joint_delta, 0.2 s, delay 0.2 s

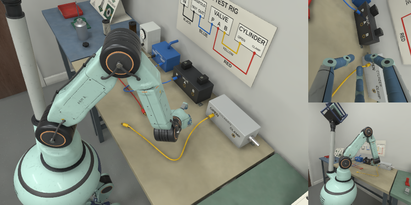R joints 25 27 130 -74 -57 79, 484 -21 114, 67 55 -49, 74 -51 44, 29, tips 0 -23 147, 19 11 147, -20 11 147. Torso joints 280. Base. Camera 45 -589 924, 31 61 -73, 90 -43 2

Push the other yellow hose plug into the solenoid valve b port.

R530503462281455540499i501500500m500500500
